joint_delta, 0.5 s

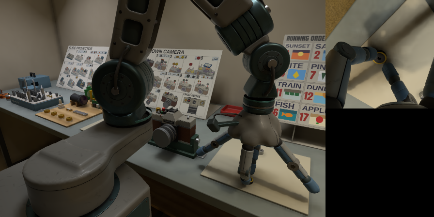R joints -7 69 9 133 0 37 -64, 356 -228 30, 0 0 -100, 100 3 0, 19, tips 0 -19 158, 124 0 139, 0 19 158, -124 0 138. Torso joints 533. Base. Camera -90 -313 350, 75 56 -35, 59 -81 -3

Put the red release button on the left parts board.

R502498429475500596501501t500499500i500500499m500500500r500500500 B500500500
